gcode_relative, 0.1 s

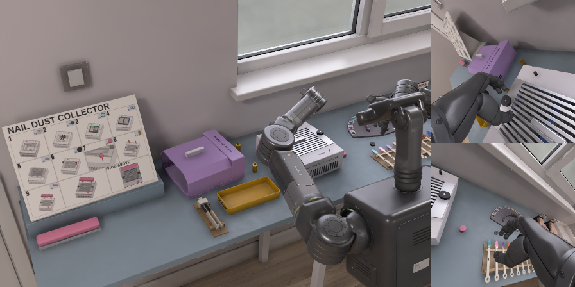R 519 -330 150, 0 0 -100, 91 -41 0, 38, tips 15 20 124, 23 74 125, 6 74 126, -10 40 66, -21 39 60. L 641 19 106, 0 0 -100, -49 -87 0, 50, tips 15 -14 124, 24 -79 125, 6 -79 125, -10 -40 66, -21 -39 59. Base. Camera -550 809 1099, 75 -34 -57, -43 -90 -2

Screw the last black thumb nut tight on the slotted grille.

T1 G91 G1 X0.0 Y0.0 Z0.0 A0.0 B0.0 C0.0 S38.4
T2 G91 G1 X-1.0 Y-0.3 Z-1.2 A0.0 B0.0 C0.0 S44.4
T2 M100 (thumb) 0.5 -5.0 -0.1
T2 M100 (index) 0.0 5.0 0.0
T2 M100 (middle) -0.1 5.4 0.3
